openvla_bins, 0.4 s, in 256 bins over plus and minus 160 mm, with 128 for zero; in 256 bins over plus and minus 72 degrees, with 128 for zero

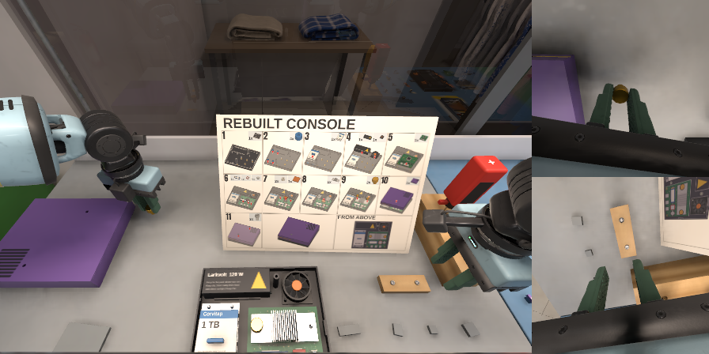R 308 160 407, 0 67 74, -2 -74 67, 34. L -275 69 565, 0 67 74, 98 15 -14, 20. Base. Head 0 48. Camera 521, 0 -68 -74

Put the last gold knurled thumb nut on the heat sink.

128 128 128 128 128 128 78 173 134 91 128 92 88 22 128 128 128 128 128
